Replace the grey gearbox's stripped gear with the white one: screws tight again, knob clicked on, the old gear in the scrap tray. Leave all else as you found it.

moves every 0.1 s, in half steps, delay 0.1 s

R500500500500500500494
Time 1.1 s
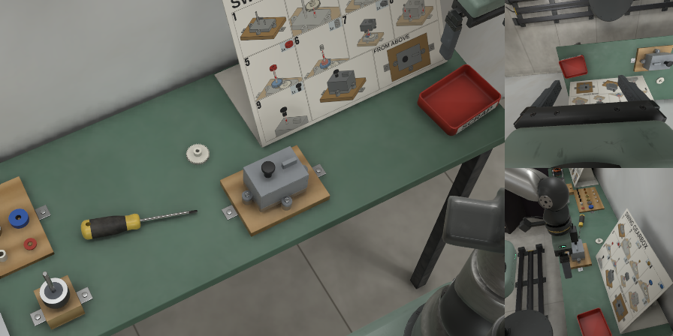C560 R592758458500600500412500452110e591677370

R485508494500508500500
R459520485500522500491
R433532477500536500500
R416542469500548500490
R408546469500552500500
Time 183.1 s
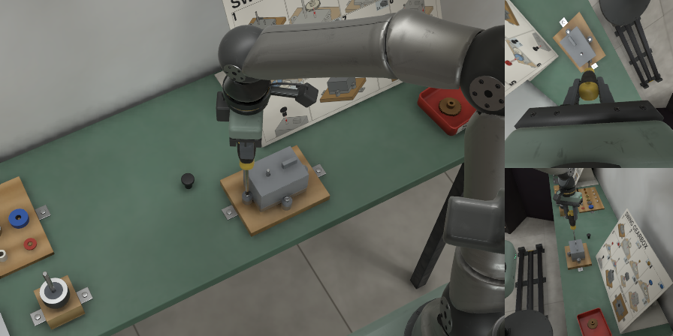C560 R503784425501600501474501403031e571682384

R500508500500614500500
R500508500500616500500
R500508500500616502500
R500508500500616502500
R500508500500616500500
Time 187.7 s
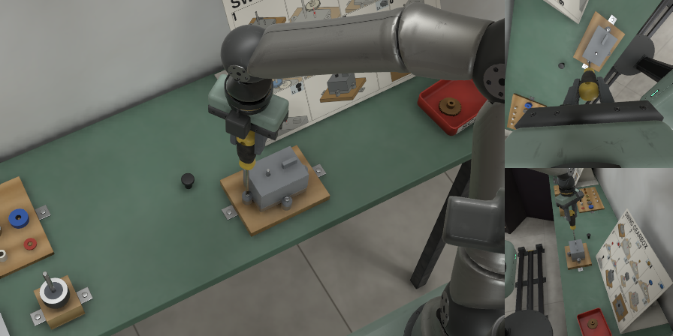C560 R503784425499600501587501451032e575683389

R500508500500610500500
R500508500500614500500e484496487
R500508500500616500500e486498490
R500508500500616500500
R500508498500616500500
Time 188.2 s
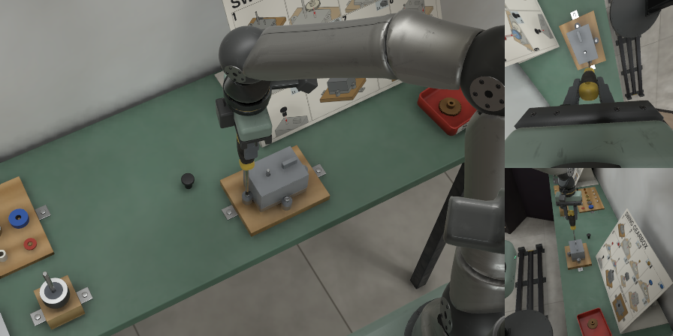C560 R503784425501600501503501400031e570682384

R500508498500614500500
R500508500500614502500
R500508500500616502500
R500508500500616502500
R500508500500614502500
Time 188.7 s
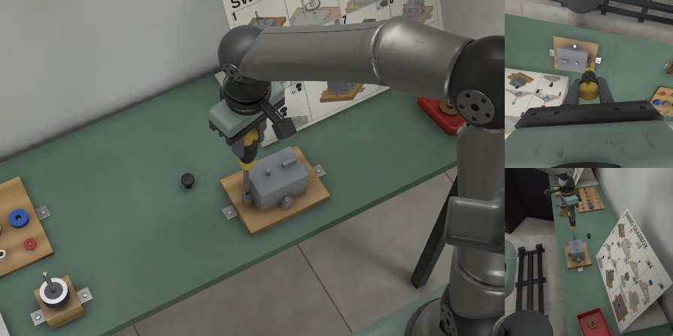C560 R503784425502600500414501450031e567681380

R500508500500614502500
R498508500500616500500
R498508500500616500500
R500508500500614502500
R500508500502616502500
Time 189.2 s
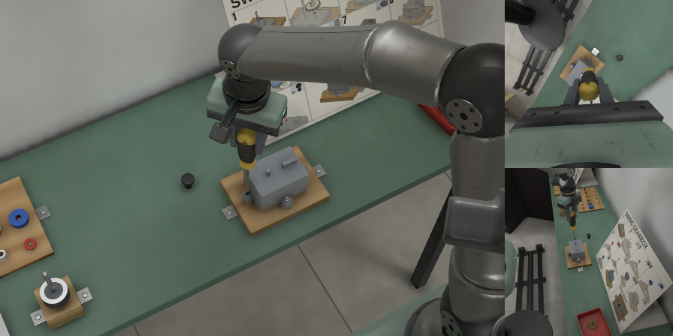C560 R503784425501600499415501552031e565681377

R500508500500616500500
R500508502500614500500
R500508502502614500500e498500498
R500508500502616500500
R500508502500608500500
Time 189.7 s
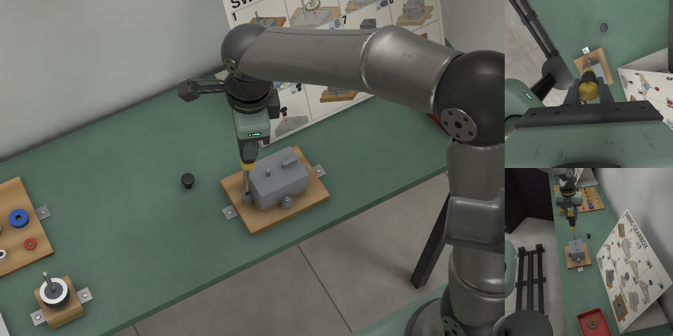C560 R503784425500600499505501600031e564680375

R500508500500568500500
hold
hold
R500508500500502500500
hold
hold
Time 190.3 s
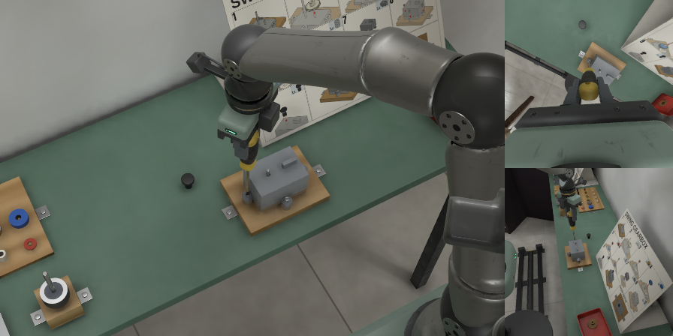C560 R502784425499600499544501590031e563680375

R502496500500502500490
R502486500500494500500
R500486500500450500500
R498492502500406502500
R500498502500388500500
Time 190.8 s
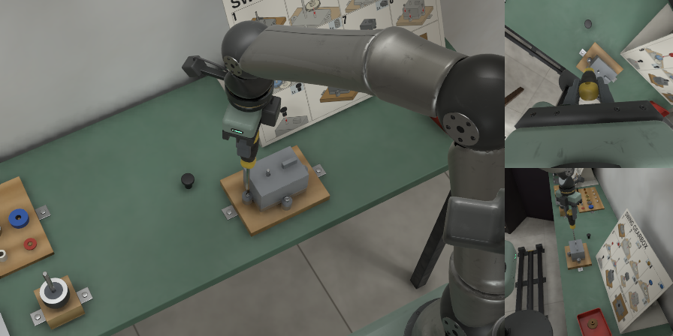C560 R502782425499600499509501600031e564680374

R502498500500384500500
R500500500500382500500
R500500500498382500500
R500500500498382500500
R500502500500382500500
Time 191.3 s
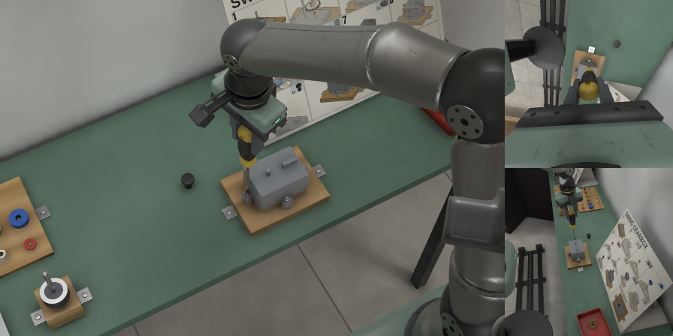C560 R503782425500600498414501551031e565680377

R500502500500382500500
R500500500500384500500
R500500500500384500500e511502514
R500500500500382500500
R500500502500382500500
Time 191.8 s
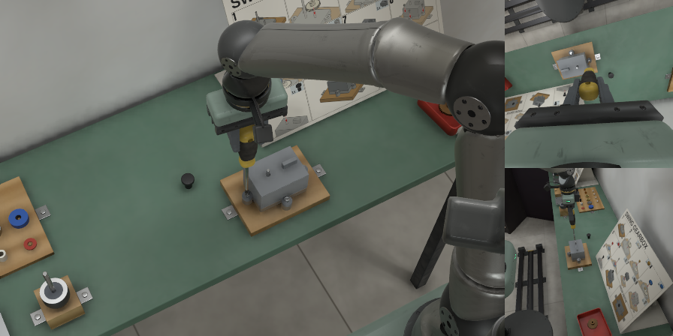C560 R503782425501600500416501445031e568681380

R500502498500390500500
R500512498500432500500
R500518500500484500500
R500514500500540500500
R500508500500584500500
